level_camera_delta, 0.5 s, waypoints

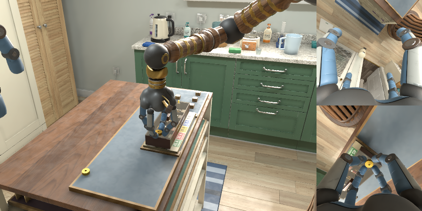R -9 562 874, 1 100 0, -91 1 42, 29, tips 0 -24 179, 25 -1 179, 0 25 179, -25 1 179. L -296 154 353, 0 100 0, 49 0 87, 195, tips 0 110 179, 110 0 179, 0 -110 179, -110 0 179. Base. Camera 664, -1 46 89, 100 2 0

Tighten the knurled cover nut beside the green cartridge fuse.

R501499501500500500478t500506498i491501497m500489497r511500497 L500500500 B500500500
